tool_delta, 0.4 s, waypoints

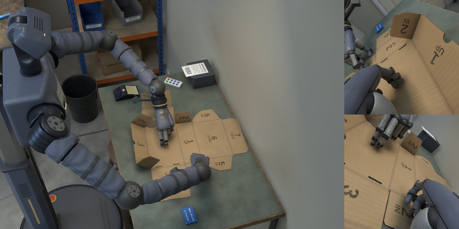R 91 1543 1095, 1 99 14, 0 -14 99, 28, tips 16 17 107, 16 77 108, 6 43 74, -10 40 66, -21 39 60. L -51 1527 1274, 1 100 0, -26 1 97, 78, tips 15 1 124, 24 -93 125, 7 -91 124, -10 -41 64, -22 -39 58. Base. Camera 1543, 0 74 68, 100 0 0

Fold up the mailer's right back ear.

R500508495500500500499t499499500i500500500m500500500r500500500l500500500 L501503511499501500497t500497501i500501501m500499501r500500499l500500500 B500500500
